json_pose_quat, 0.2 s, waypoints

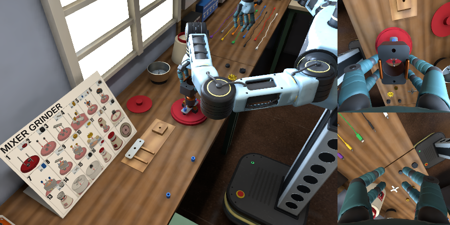R 430 -355 201, 0 0 -100, -83 56 0, 36, tips 19 -26 131, 19 26 131, -19 26 131, -19 -26 131. L 470 165 172, 0 0 -100, 98 -17 0, 51, tips 19 33 130, 19 -34 131, -19 -33 131, -19 34 131. Base. Camera 148 926 815, 35 -62 -70, -87 -49 0
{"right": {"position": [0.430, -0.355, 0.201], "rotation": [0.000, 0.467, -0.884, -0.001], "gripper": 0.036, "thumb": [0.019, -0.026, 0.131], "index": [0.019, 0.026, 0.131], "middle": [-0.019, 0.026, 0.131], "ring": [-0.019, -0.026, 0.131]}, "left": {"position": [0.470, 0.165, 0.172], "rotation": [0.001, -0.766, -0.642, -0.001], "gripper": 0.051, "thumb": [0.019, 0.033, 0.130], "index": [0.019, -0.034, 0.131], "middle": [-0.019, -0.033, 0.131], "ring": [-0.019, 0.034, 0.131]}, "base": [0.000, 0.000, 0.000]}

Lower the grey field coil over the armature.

{"left": {"position": [0.469, 0.165, 0.167], "rotation": [0.000, -0.766, -0.643, -0.002], "gripper": 0.036, "thumb": [0.019, 0.002, 0.119], "index": [0.019, 0.013, 0.109], "middle": [-0.019, 0.013, 0.109], "ring": [-0.019, -0.013, 0.109]}}
